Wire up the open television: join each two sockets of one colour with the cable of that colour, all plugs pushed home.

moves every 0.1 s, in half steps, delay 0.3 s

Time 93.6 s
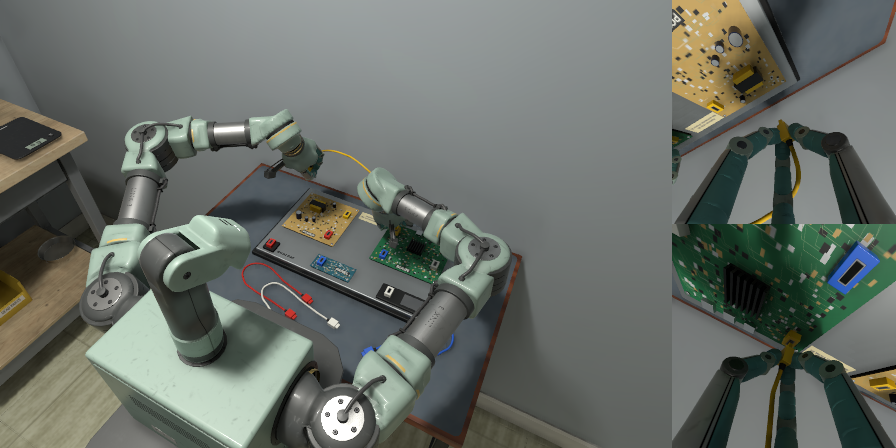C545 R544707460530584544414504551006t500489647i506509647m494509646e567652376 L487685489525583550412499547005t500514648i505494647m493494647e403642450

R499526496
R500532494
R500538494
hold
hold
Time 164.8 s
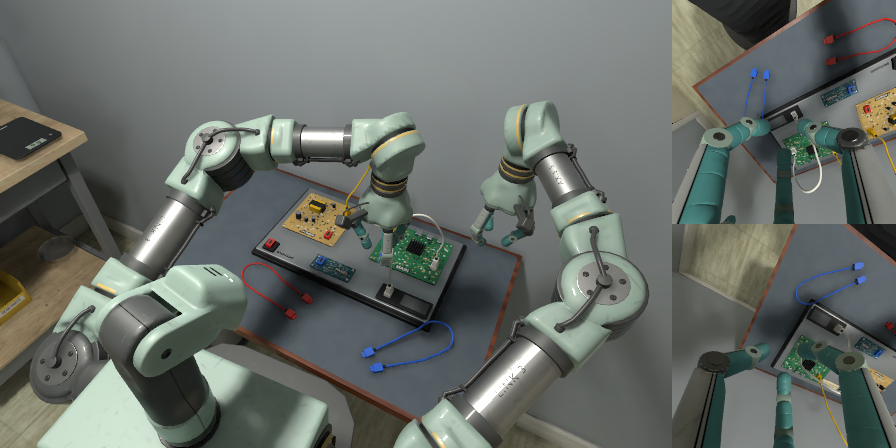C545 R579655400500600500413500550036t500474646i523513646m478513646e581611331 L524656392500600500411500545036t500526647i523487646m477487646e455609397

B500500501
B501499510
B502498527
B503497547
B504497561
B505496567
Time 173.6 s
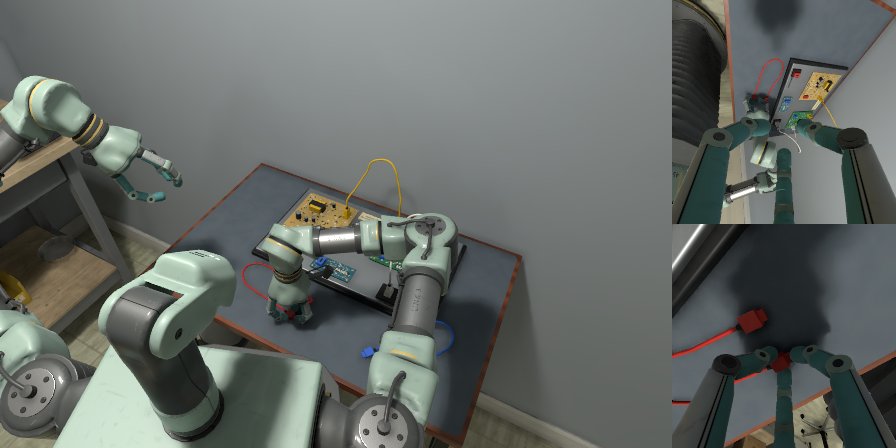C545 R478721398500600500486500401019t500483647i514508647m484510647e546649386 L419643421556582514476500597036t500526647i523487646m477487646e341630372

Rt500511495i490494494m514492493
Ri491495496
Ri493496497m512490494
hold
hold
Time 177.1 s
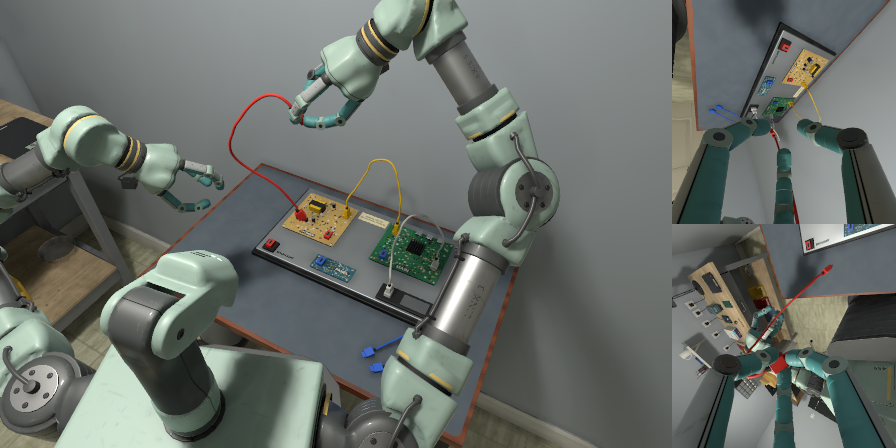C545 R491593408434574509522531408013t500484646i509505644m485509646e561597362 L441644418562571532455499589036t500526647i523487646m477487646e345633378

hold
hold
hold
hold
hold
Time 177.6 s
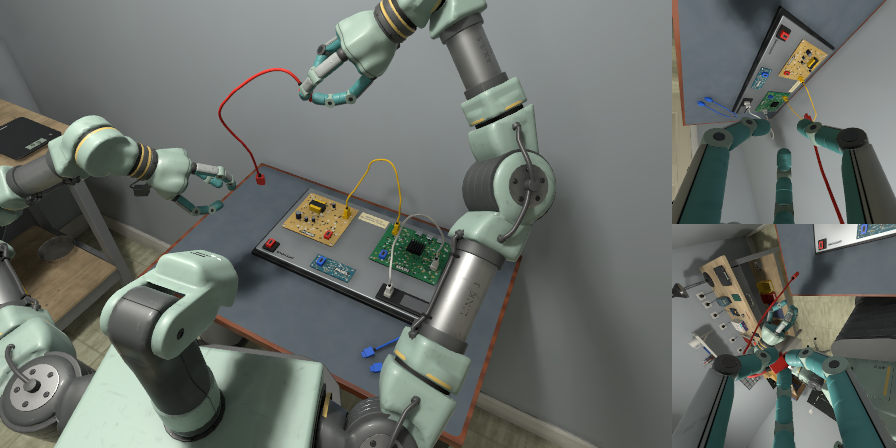C545 R494586411430571510523535409013t500484646i509505644m485509646e559594361 L446644418564568535451500587036t500526647i523487646m477487646e347633380

hold
R499498496 L499498497
hold
hold
hold
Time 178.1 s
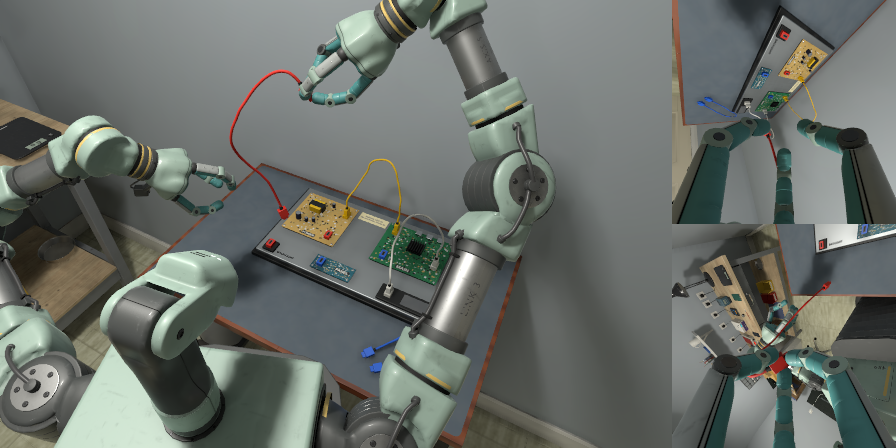C545 R494586411430571510523535409013t500484646i509505644m485509646e559594361 L446644418564568535451500587036t500526647i523487646m477487646e347633380

hold
hold
hold
hold
hold
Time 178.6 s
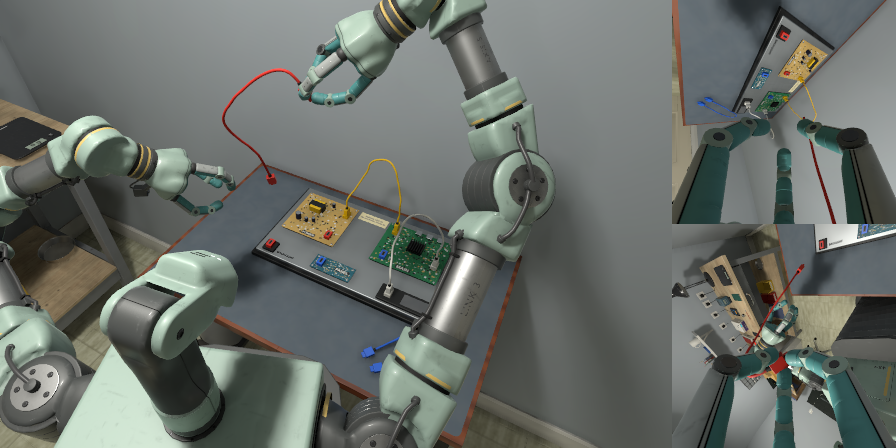C545 R493586411430571510523535409013t500484646i509505644m485509646e559594361 L446644418564568535451500587036t500526647i523487646m477487646e347633380

hold
hold
hold
Lt500508499i487507500m512507500
Li488507501m512507501
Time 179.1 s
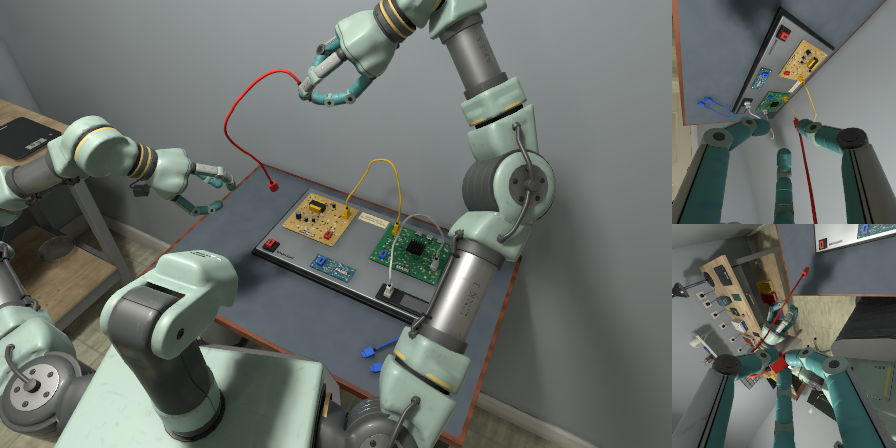C545 R493586411430571510523535409013t500484646i509505644m485509646e559594361 L446644418564568535451500587036t500526647i523487646m477487646e347633380

Lt500507500i487508500m513507500
Li491505499m509505499
Li495503499
hold
hold
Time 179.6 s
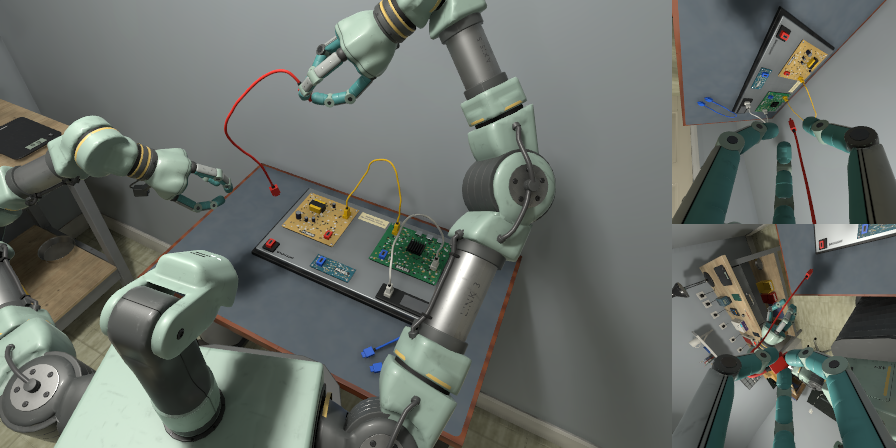C545 R493586411430571510523535409013t500484646i509505644m485509646e559594361 L446644418564568535451500587025t500533646i512493648m488493647e347633380

hold
hold
hold
hold
hold
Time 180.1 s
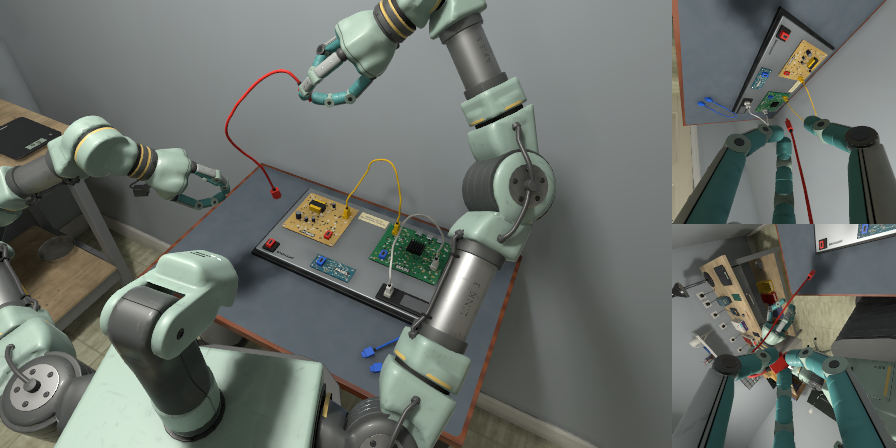C545 R493586411430571510523535409013t500484646i509505644m485509646e559594361 L446644418564568535451500587018t500534647i508496647m493496646e347633380

hold
hold
hold
hold
hold
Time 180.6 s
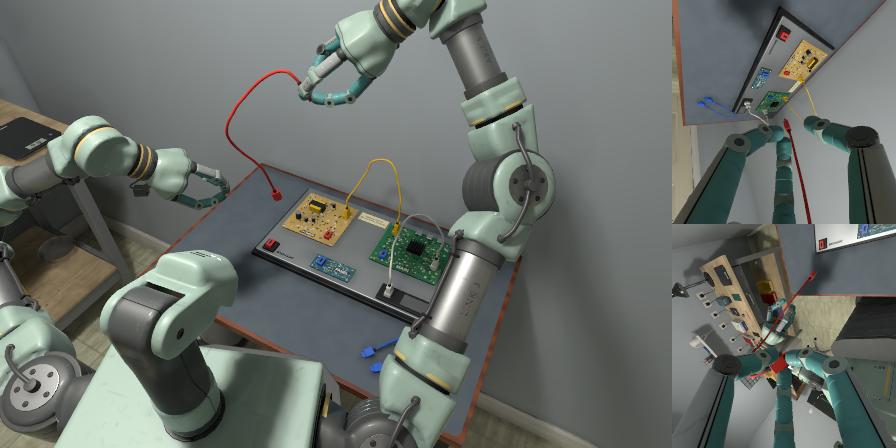C545 R493586411430571510523535409013t500484646i509505644m485509646e559594361 L446644418564568535451500587018t500534647i508496647m493496646e347633380

hold
Rt499511495i500499500
hold
hold
hold
L511498497504502501500
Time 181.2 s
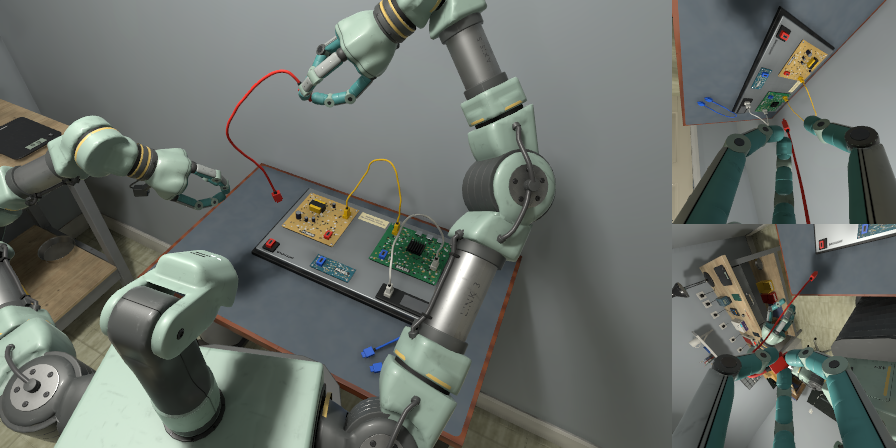C545 R493586411430571510523535409013t500484646i509505644m485509646e559594361 L446644418564568535451500587018t500534647i508496647m493496646e347633380

L523500499507504504500
L544504499514506509500
L565508502519510512500
L585512504526512517500
L597516506529514520500e584468554
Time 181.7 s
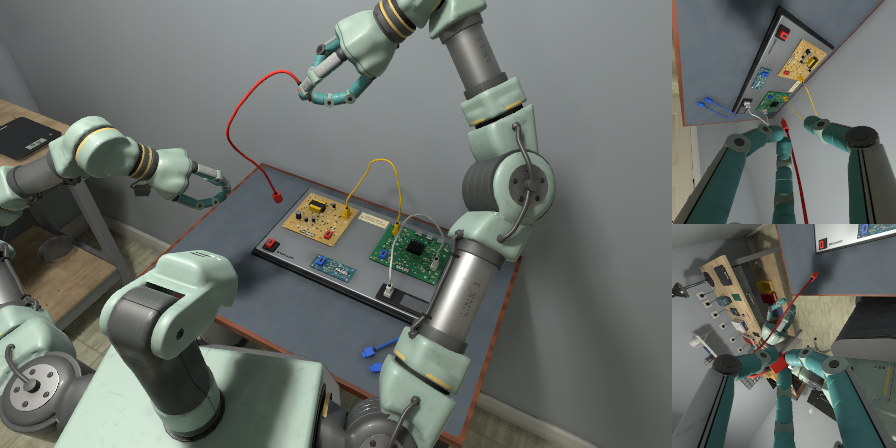C545 R493586411430571510523535409013t500484647i510505644m485509646e559594361 L447644418564568536452499588018t500534647i508496647m493496646e348633380

L596518509527514519500
L587520511524512516500
L569524514515508511500
L554528515511504506500
L539528517505502504500
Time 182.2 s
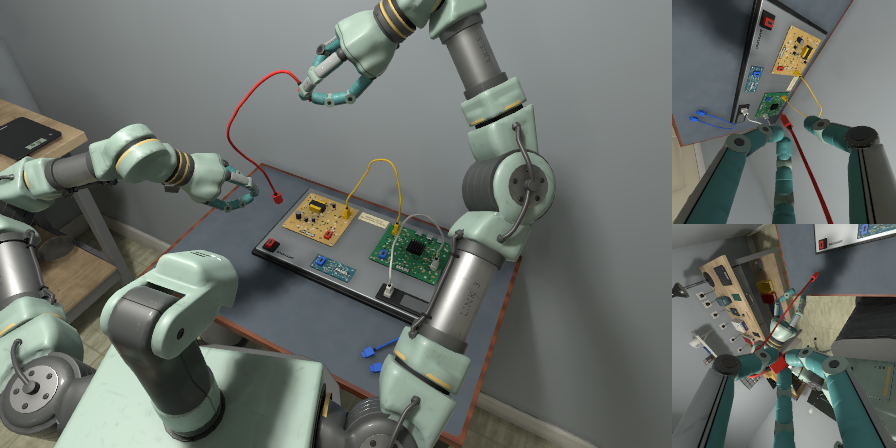C545 R494586411430571510523535409013t500484647i510505644m485509646e559594361 L461647419559569541460481590018t500534647i508496647m493496646e360629389

L529528515
R499498497 L519520512
L514514509
hold
hold
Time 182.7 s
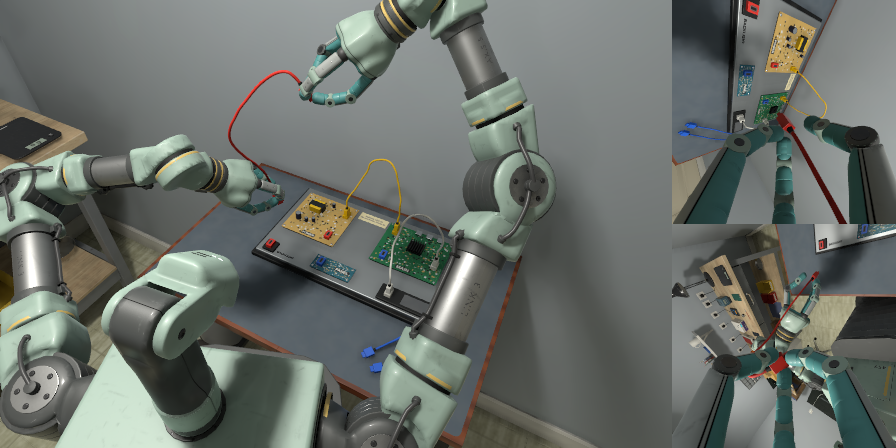C545 R494586411430571510523535409013t500484647i510505644m485509646e559594361 L472652423557569544465472589018t500534647i508496647m493496646e370628395

L501500498
hold
hold
hold
L499498497501498498500
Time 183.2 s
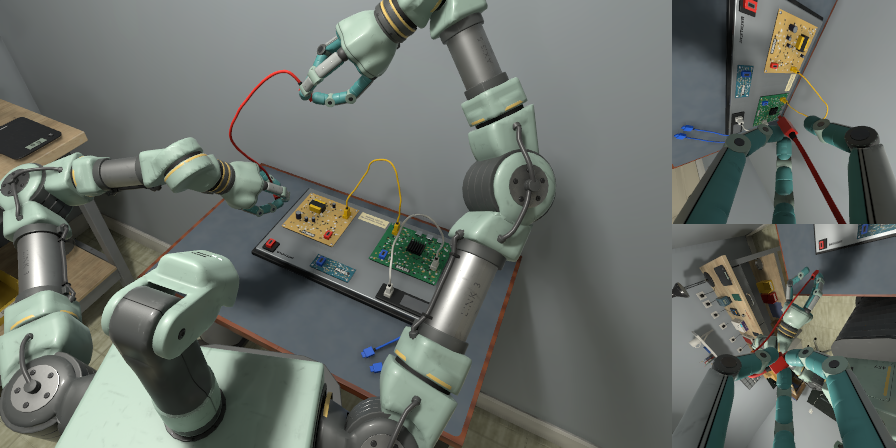C545 R494586411430571510523535409013t500484647i510505644m485509646e559594361 L474654424557569544465472589018t500534647i508496647m493496646e372630396

L499500497501496496500
L497502497502492494500
L497502495502492494500
hold
hold
hold
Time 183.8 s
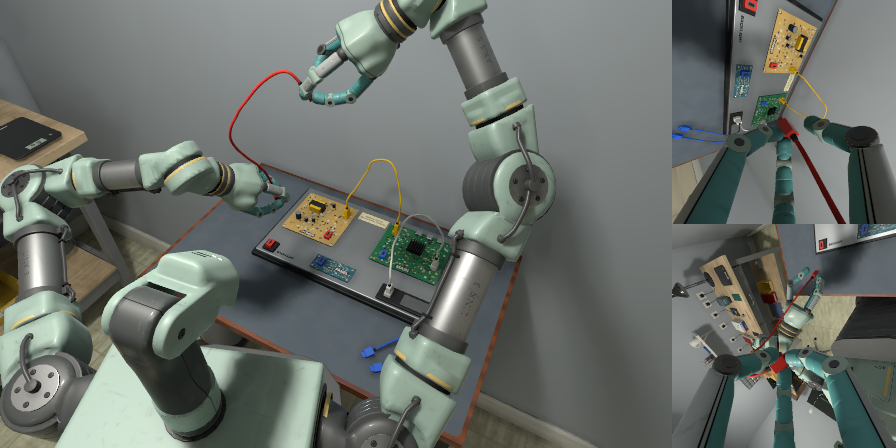C545 R494586411430571510523535409013t500484647i510505644m485509646e559594361 L473655424557568546462472588018t500534647i508496647m493496646e372630396

hold
Lt500490500i496502498m504502498
Lt500478500i496502497
Lt500477500
Lt500479497i497501498
L501498498t500473492i496503497m503502498
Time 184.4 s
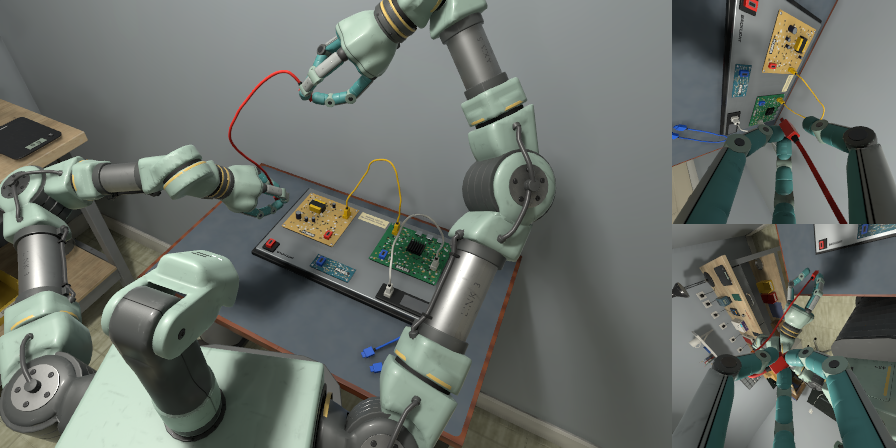C545 R494586411430571510523535409013t500484647i510505644m485509646e559594361 L473655424557567547460472587014t500529647i507496646m493496646e371631396

Lt500470488i492508495m505506495
Lt500468484i489514492m506512493
Lt500464476i487522488m508520489
Lt500464469i486527485m510528485
L499498497t500465468m514530481
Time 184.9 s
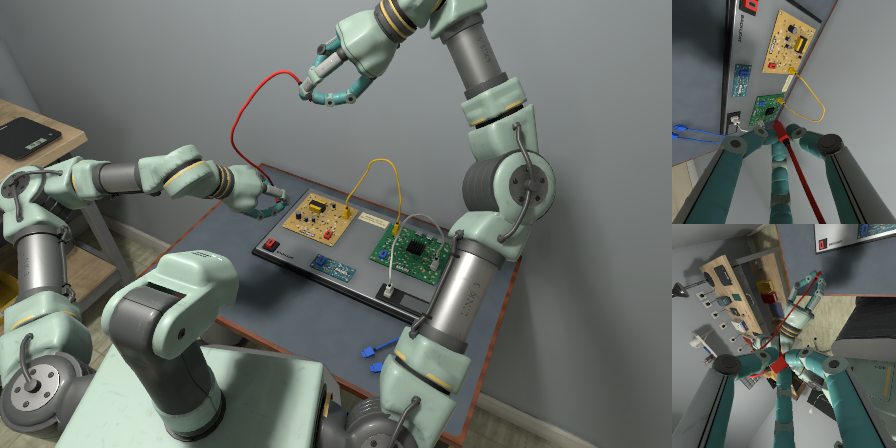C545 R494586411430571510523535409013t500484647i510505644m485509646e559594361 L473655424557567547460472587008t500510649i507489647m494489647e371631396

hold
hold
hold
hold
R499508496 L497490497499500502500
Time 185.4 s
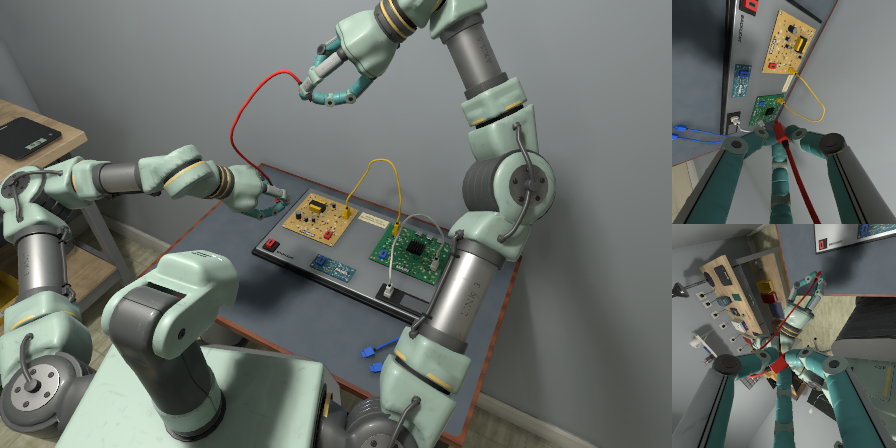C545 R494586411430571510523535409013t500484647i510505644m485509646e559594361 L473655424557567547460472587006t500510647i506489647m494490646e371631396

R502518494501500503500 L493480496499502504500
R504538495 L487464494496506507500
R506556494501500504500 L482448492493510510500
R509578492500500506500 L474430490489514513500
R511596491500500506500 L468414488488518517500
R511610491501500509500 L462402486486520519500
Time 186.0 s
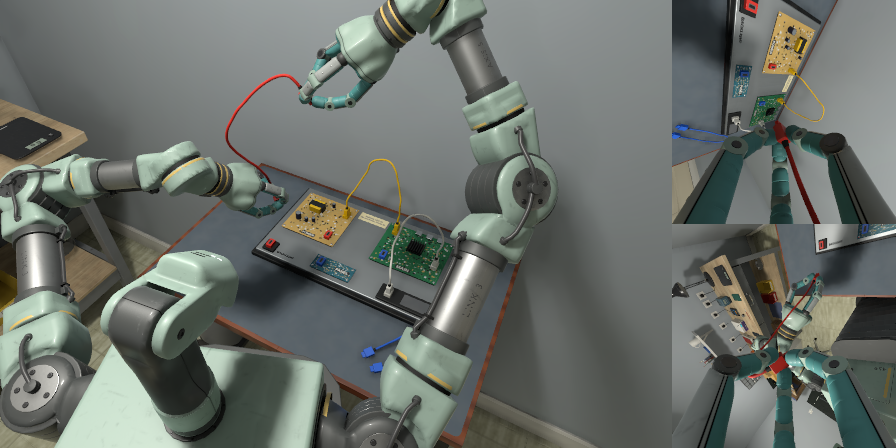C545 R494588411430570510523536409013t500484647i510505644m485509646e561597362 L473654424557568547461472588006t500510647i506490647m494490646e371629395

R509618490501500509500 L461394483485524520500
R505622491501500509500 L466388483483524520500
R499624491501500509500 L471388480483526520500
R488622492501500509500 L479386479483526520500
R479620493501500509500 L488386477483526520500
